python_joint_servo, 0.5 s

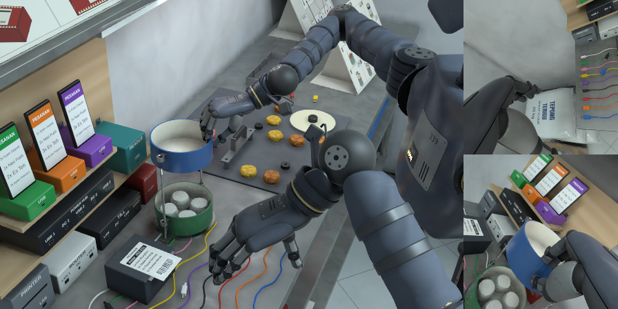R joints 91 80 -102 133 27 -47 70, 511 -269 241, 39 5 -92, 91 17 39, 0, tips 16 38 123, 20 53 125, 5 50 125, -13 54 122, -27 64 109. L joints 75 61 -42 124 71 -102 50, 475 270 374, 0 0 -100, -100 0 0, 96, tips 15 12 123, 21 -106 124, 4 -106 125, -13 -107 122, -28 -104 102. Torso joints 788. Base. Camera 575 861 973, -8 -82 -56, -100 8 2
right.servo_j([1.594, 1.396, -1.784, 2.327, 0.463, -0.822, 1.226])
right.gripper.move(0.000)
right.move_thumb(0.016, 0.038, 0.123)
right.move_index(0.020, 0.053, 0.125)
right.move_middle(0.005, 0.050, 0.125)
right.move_ring(-0.013, 0.054, 0.122)
right.move_little(-0.027, 0.064, 0.109)
left.servo_j([1.307, 1.070, -0.734, 2.159, 1.239, -1.777, 0.881])
left.gripper.move(0.096)
left.move_thumb(0.015, 0.012, 0.123)
left.move_index(0.021, -0.106, 0.124)
left.move_middle(0.004, -0.106, 0.125)
left.move_ring(-0.013, -0.107, 0.122)
left.move_little(-0.028, -0.104, 0.102)
torso.move(0.788)
base.move(0.000, 0.000, 0.000)

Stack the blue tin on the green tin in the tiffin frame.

right.servo_j([1.551, 1.391, -1.794, 2.322, 0.385, -0.806, 1.272])
right.move_thumb(0.015, 0.052, 0.118)
right.move_index(0.020, 0.043, 0.121)
right.move_middle(0.004, 0.046, 0.123)
right.move_ring(-0.012, 0.052, 0.121)
